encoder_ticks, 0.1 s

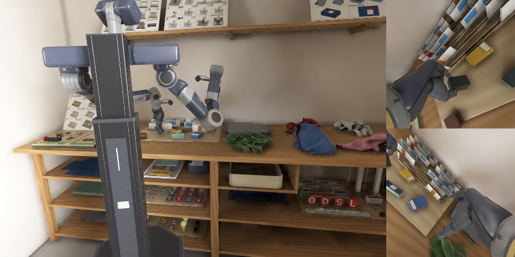R joints 94 46 -43 111 61 -103 -15, 352 -463 223, 0 0 -100, 100 0 0, 96, tips 15 -12 123, 21 106 124, 4 106 125, -13 107 122, -28 104 102. L joints -13 62 -71 66 30 -84 53, 491 -127 77, -12 19 -97, -94 28 17, 16, tips 15 -25 124, 15 -69 125, 6 -45 62, -10 -43 56, -22 -42 51. Torso joints 557. Base. Camera -1102 -239 477, 96 -7 -26, -8 -100 -3
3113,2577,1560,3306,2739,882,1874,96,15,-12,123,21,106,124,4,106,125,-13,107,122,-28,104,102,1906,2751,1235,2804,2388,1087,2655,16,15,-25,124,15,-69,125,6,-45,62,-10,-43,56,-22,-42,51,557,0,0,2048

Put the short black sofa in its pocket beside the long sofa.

3113,2577,1561,3306,2740,881,1874,96,15,-12,123,21,106,124,4,106,125,-13,107,122,-28,104,102,1868,2766,1202,2786,2351,1051,2656,1,16,-42,120,17,-52,121,6,-45,62,-11,-43,55,-21,-42,51,557,0,0,2048
